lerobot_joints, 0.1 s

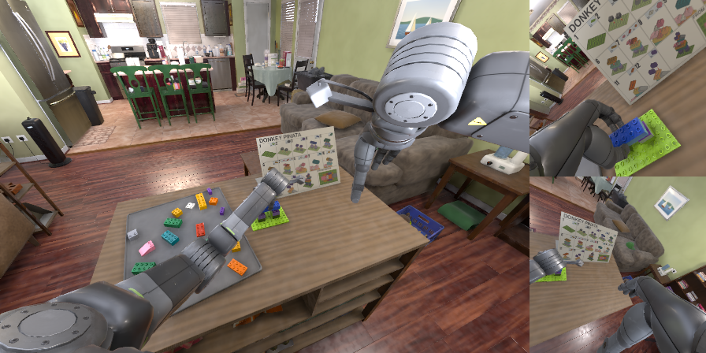R joints 114 18 -83 102 -101 96 -97, 438 6 427, 0 0 -100, 100 0 0, 96, tips 15 -12 123, 21 106 124, 4 106 125, -13 107 122, -28 104 102. L joints 42 13 -21 71 -6 -87 55, 612 281 87, -1 0 -100, -73 -69 1, 27, tips 15 -25 124, 24 -66 125, 6 -67 125, -10 -42 56, -22 -42 51. Torso joints 373. Base. Camera 74 38 661, 73 35 -59, 43 -90 0
{"right_j1.pos": 114.4, "right_j2.pos": 17.9, "right_j3.pos": -82.7, "right_j4.pos": 101.9, "right_j5.pos": -101.2, "right_j6.pos": 95.7, "right_j7.pos": -97.4, "right_grip.pos": 100, "right_thumb_x.pos": 14.9, "right_thumb_y.pos": -12.0, "right_thumb_z.pos": 123.1, "right_index_x.pos": 21.1, "right_index_y.pos": 105.6, "right_index_z.pos": 124.2, "right_middle_x.pos": 3.9, "right_middle_y.pos": 106.3, "right_middle_z.pos": 125.3, "right_ring_x.pos": -12.6, "right_ring_y.pos": 106.7, "right_ring_z.pos": 121.6, "right_little_x.pos": -28.2, "right_little_y.pos": 104.3, "right_little_z.pos": 102.2, "left_j1.pos": 42.4, "left_j2.pos": 13.4, "left_j3.pos": -21.4, "left_j4.pos": 71.3, "left_j5.pos": -6.0, "left_j6.pos": -87.3, "left_j7.pos": 55.0, "left_grip.pos": 28, "left_thumb_x.pos": 15.4, "left_thumb_y.pos": -24.9, "left_thumb_z.pos": 123.9, "left_index_x.pos": 24.1, "left_index_y.pos": -66.2, "left_index_z.pos": 125.3, "left_middle_x.pos": 6.3, "left_middle_y.pos": -66.7, "left_middle_z.pos": 125.0, "left_ring_x.pos": -9.7, "left_ring_y.pos": -42.1, "left_ring_z.pos": 56.4, "left_little_x.pos": -21.9, "left_little_y.pos": -41.6, "left_little_z.pos": 51.2, "t1.pos": 373.0, "forward.pos": 0.0, "left.pos": 0.0, "turn_left.pos": 0.0}

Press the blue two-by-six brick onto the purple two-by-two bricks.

{"right_j1.pos": 114.5, "right_j2.pos": 18.0, "right_j3.pos": -82.7, "right_j4.pos": 101.9, "right_j5.pos": -101.2, "right_j6.pos": 95.7, "right_j7.pos": -97.3, "right_grip.pos": 100, "right_thumb_x.pos": 14.9, "right_thumb_y.pos": -12.0, "right_thumb_z.pos": 123.1, "right_index_x.pos": 21.1, "right_index_y.pos": 105.6, "right_index_z.pos": 124.3, "right_middle_x.pos": 3.9, "right_middle_y.pos": 106.3, "right_middle_z.pos": 125.3, "right_ring_x.pos": -12.6, "right_ring_y.pos": 106.7, "right_ring_z.pos": 121.6, "right_little_x.pos": -28.2, "right_little_y.pos": 104.3, "right_little_z.pos": 102.2, "left_j1.pos": 42.1, "left_j2.pos": 13.1, "left_j3.pos": -21.5, "left_j4.pos": 69.9, "left_j5.pos": -6.5, "left_j6.pos": -85.6, "left_j7.pos": 55.7, "left_grip.pos": 13, "left_thumb_x.pos": 16.3, "left_thumb_y.pos": -40.5, "left_thumb_z.pos": 119.7, "left_index_x.pos": 23.0, "left_index_y.pos": -58.0, "left_index_z.pos": 123.2, "left_middle_x.pos": 5.6, "left_middle_y.pos": -59.2, "left_middle_z.pos": 122.8, "left_ring_x.pos": -9.9, "left_ring_y.pos": -41.9, "left_ring_z.pos": 56.9, "left_little_x.pos": -21.6, "left_little_y.pos": -41.6, "left_little_z.pos": 51.1, "t1.pos": 373.0, "forward.pos": -0.1, "left.pos": 0.2, "turn_left.pos": 0.0}
